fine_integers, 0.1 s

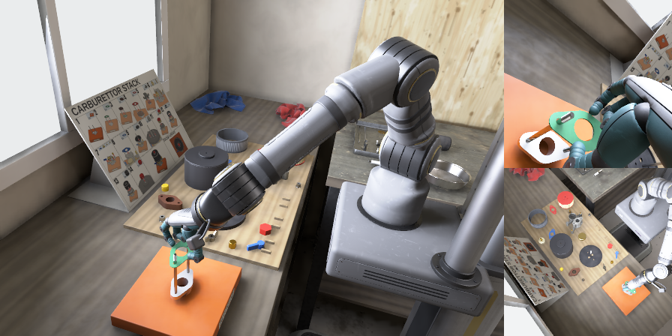R 442 315 948, 2 1 -100, 93 -37 2, 24, tips 13 14 91, 14 63 92, 5 38 54. Base. Camera 209 779 1430, 21 -84 -49, -95 -29 9
44212,31540,94773,25956,17655,372,2364,1288,1436,9065,1384,6337,9166,532,3782,5402,0,0,0

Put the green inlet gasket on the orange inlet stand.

44256,31434,93026,25965,17654,378,832,1261,1728,8966,1400,5898,9024,535,3784,5392,9,10,5
